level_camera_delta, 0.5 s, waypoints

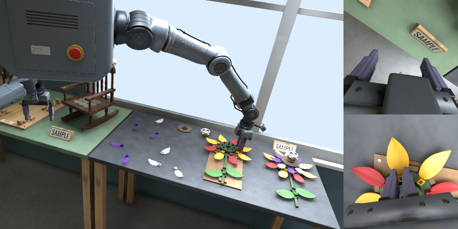R 450 702 1111, 0 100 0, 12 0 -99, 13. L -542 616 1045, 0 100 0, 98 0 17, 94. Base. Camera 739, 6 45 89, 99 -13 0

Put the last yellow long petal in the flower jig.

R499501500500500500515 L500500500 B500500500
